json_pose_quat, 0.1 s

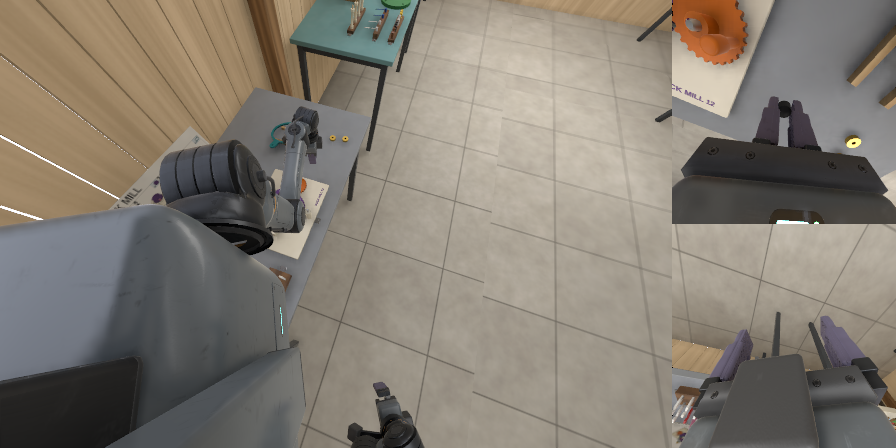R 254 -197 122, 0 0 -100, 0 -100 0, 94. L 180 682 70, 1 0 -100, 17 99 0, 17. Base. Head 80 68. Camera 170 56 857, 6 37 -93, 98 -17 0
{"right": {"position": [0.254, -0.197, 0.122], "rotation": [0.000, 1.000, 0.000, 0.000], "gripper": 0.094}, "left": {"position": [0.180, 0.682, 0.070], "rotation": [0.003, 0.086, 0.996, -0.001], "gripper": 0.017}, "base": [0.000, 0.000, 0.000], "head": [1.397, 1.188]}

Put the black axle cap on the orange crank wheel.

{"right": {"position": [0.254, -0.196, 0.122]}, "left": {"position": [0.172, 0.675, 0.083], "rotation": [0.003, 0.055, 0.998, 0.000], "gripper": 0.000}, "head": [1.396, 1.188]}
